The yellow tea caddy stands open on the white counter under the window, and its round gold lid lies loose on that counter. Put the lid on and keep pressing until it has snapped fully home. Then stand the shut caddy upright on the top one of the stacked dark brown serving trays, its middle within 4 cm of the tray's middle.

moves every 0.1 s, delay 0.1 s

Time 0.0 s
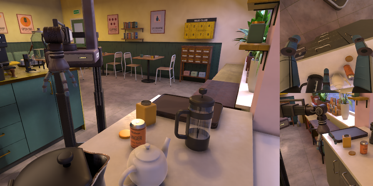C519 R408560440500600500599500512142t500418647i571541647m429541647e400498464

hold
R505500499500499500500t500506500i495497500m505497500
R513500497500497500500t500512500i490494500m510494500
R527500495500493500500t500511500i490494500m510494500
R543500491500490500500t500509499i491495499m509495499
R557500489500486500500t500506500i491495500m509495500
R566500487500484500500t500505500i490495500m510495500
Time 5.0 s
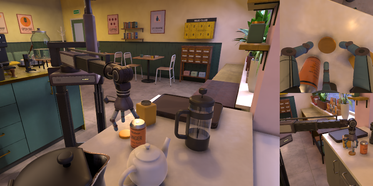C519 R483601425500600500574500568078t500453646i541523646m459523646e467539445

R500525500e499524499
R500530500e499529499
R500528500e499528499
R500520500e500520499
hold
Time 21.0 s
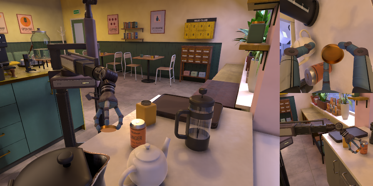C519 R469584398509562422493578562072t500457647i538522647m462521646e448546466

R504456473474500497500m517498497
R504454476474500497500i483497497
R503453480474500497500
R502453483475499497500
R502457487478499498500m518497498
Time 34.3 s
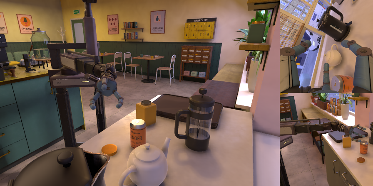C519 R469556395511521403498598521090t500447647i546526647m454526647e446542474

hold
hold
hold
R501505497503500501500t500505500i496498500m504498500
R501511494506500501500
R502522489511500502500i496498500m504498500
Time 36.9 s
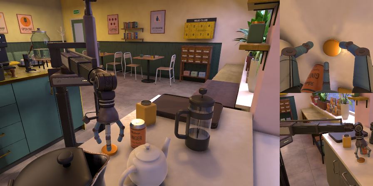C519 R470603394501599488484512598079t500452647i540524646m459524646e456541423

R499502506513500502500
R499501504508500501500
hold
hold
hold
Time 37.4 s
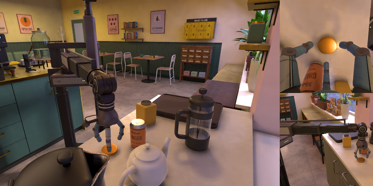C519 R470603396500600500484500599079t500452647i540524646m459524646e457542417

hold
R500502500
R500509500e500509499
R500517500e500518499
R500524500e501524499
R500526500e501526499
R500520500e501520499
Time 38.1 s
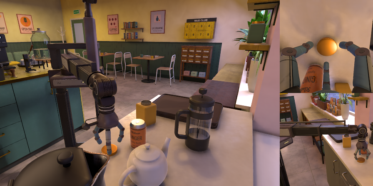C519 R470608396500600500484500599079t500452647i540524646m459524646e457548417

hold
hold
hold
hold
Rt500503500i498498500m502499500
Rt500509500i493496500m507496500
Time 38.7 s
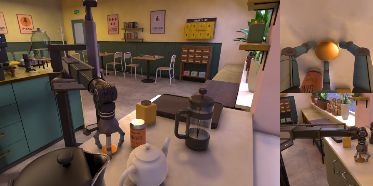C519 R470612396500600500484500599078t500453647i540524646m459524646e457550417

Rt500502500i499499500m501499500
Rt500504499i494496499m506496499
Rt500508498i489494498m511494498
Rt500511498i487493497m513493497
Ri489494498m511494498
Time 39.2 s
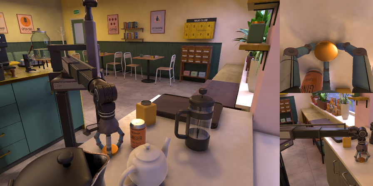C519 R470612396500600500484500599062t500460646i533519646m466520646e457550417

hold
Rm511493498
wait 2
R500498500
R500494500e500494499
R500487500e500487499
R500479500e500480499
R500470500e500474499
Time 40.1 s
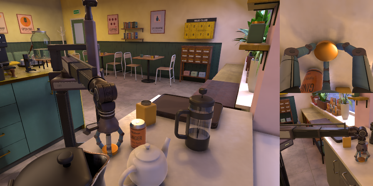C519 R470610396500600500484500599062t500460646i533519646m466519646e457548417

R500463500e500470499
R500461500e500469499
R500462500e500469499
R500462500e500469499
R500461500e500469499
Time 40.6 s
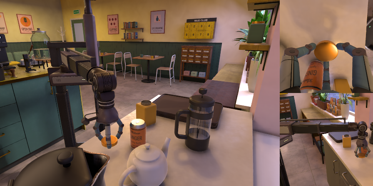C519 R470598396500600500484500599062t500460646i533519646m466519646e457535417

R500462500e500469499
R500462500e500469499
R500462500e500469499
R500462500e500469499
R500463500e500469499
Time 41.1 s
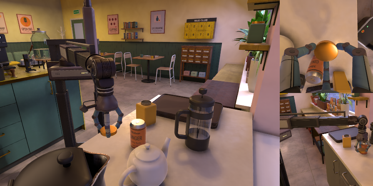C519 R470586396500600500484500599062t500460646i533519646m466519646e457523417

R500465500e500469499
R500471500e500471499
R500479500e500479499
hold
hold
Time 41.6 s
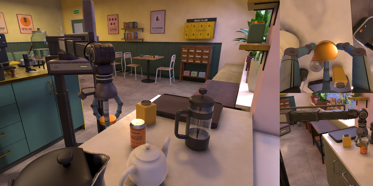C519 R470575396500600500484500599062t500460646i533519646m466519646e457513417

hold
hold
R504500506
R509500514
R518500528
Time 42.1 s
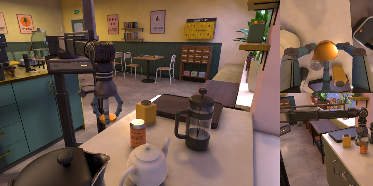C519 R471574397500600500484500599062t500460646i533519646m466519646e458513419

R526500541
R533500552
R537500558
R539500561
R539500561
